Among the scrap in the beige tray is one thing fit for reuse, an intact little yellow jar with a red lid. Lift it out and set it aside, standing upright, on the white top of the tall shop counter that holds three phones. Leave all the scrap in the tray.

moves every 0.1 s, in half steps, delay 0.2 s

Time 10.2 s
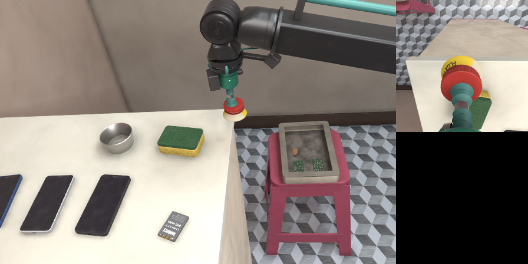C542 R500627412500600500510500401000e523585406

R443500446
R437500438
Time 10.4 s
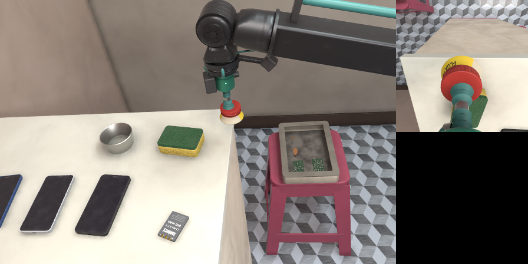C542 R496628408500600500510500401000e518585402

R434500435
R432502435
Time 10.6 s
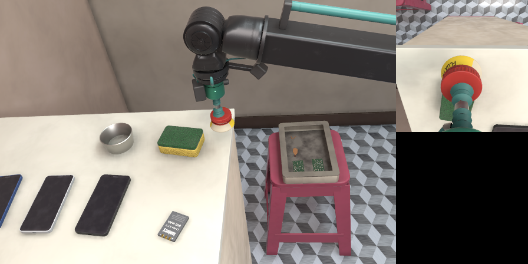C542 R489628402500600500510500401000e512585396

R434510438
R445532447
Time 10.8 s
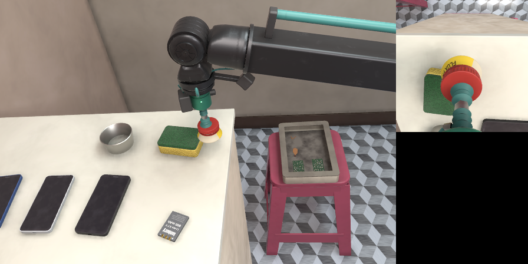C542 R482628395500600500510500401000e504585390

R455554457
R475562477
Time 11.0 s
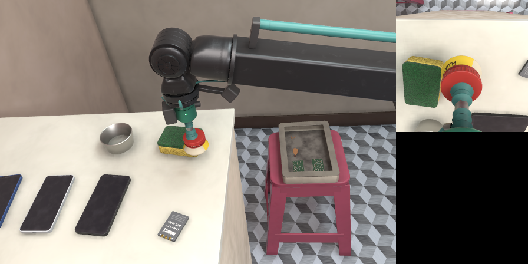C542 R475629388500600500510500401000e498588384

R492560491
R502546499
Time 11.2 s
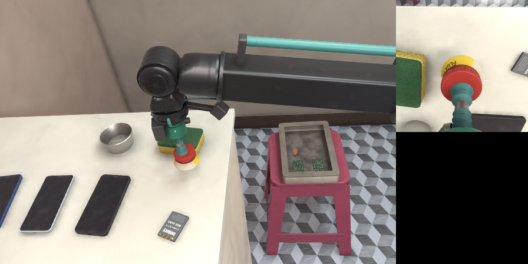C542 R471636384500600500510500401000e495594382

R500536500
R498524501
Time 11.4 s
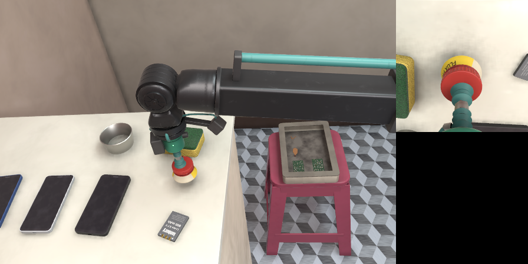C542 R471642383500600500510500401000e496599381

R500514500
hold
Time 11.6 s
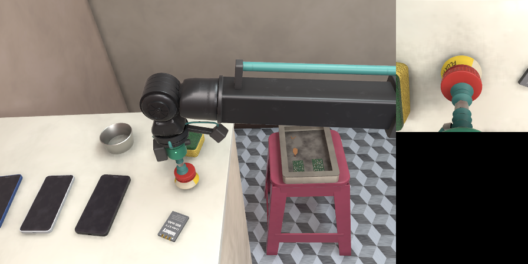C542 R471645383500600500510500401000e495601381

hold
R500512500500500500530
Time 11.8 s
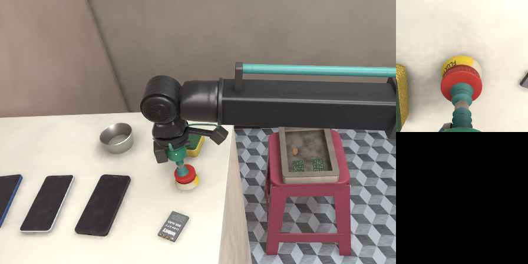C542 R471646383500600500510500401000e495601381

hold
hold
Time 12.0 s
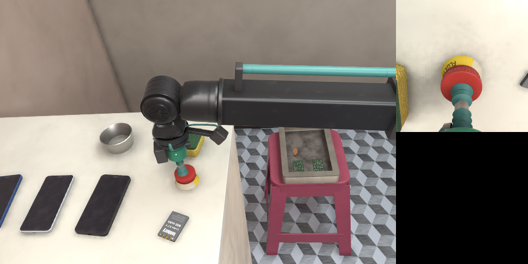C542 R471646383499600500510500401000e495601381

hold
hold
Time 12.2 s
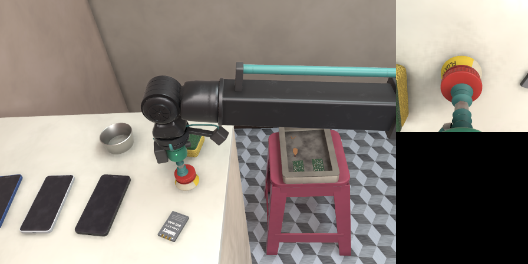C542 R471646383500600500510500401040e495601381

hold
hold
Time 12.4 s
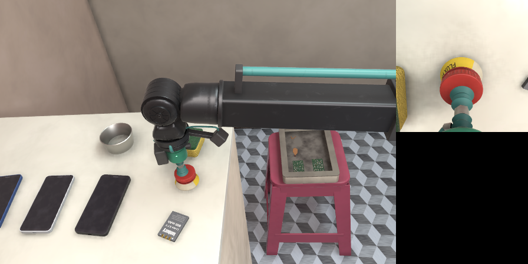C542 R471647383500600500510500401040e496602381

hold
R500490500
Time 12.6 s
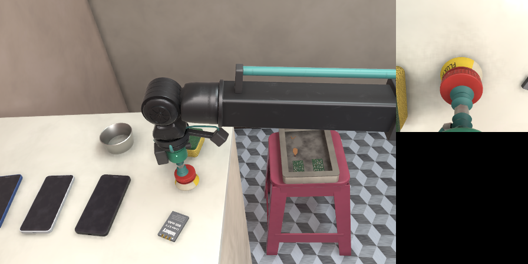C542 R471647383500600500510500401040e496602381

R503474500
R506454500
R510436499
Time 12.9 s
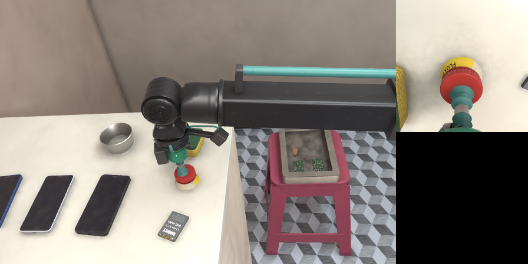C542 R471645383500600500510500401040e496600381

R517422499
R524418498
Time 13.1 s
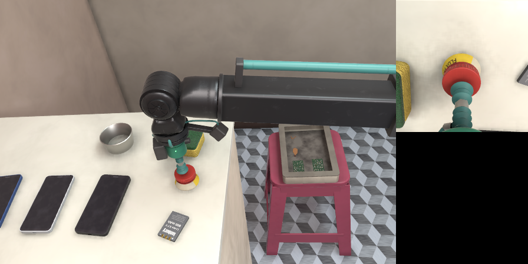C542 R471640383500600500510500401040e497594381

R531426497
R533440498
